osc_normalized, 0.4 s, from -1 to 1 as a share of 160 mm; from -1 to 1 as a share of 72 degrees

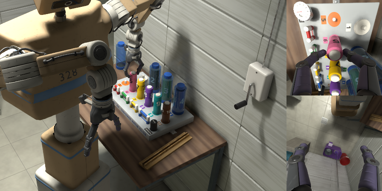R 367 -181 505, 0 0 -100, 0 100 0, 126, tips 0 -74 146, 0 74 147. L -99 573 145, 0 0 -100, 30 96 0, 38, tips 0 28 145, 0 -27 146. Base. Camera 1010 -875 1410, -46 64 -61, 79 61 4

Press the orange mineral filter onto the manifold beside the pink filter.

[0.002, 0.001, 0.000, 0.000, 0.000, 0.000, -1.00, 0.000, 0.000, 0.000, 0.000, 0.000, 0.000, -0.207, -0.074, 0.173, -0.005, -0.002, 0.049, -0.02, 0.000, 0.075, 0.008, 0.000, -0.064, 0.006, 0.000, 0.000, 0.000]
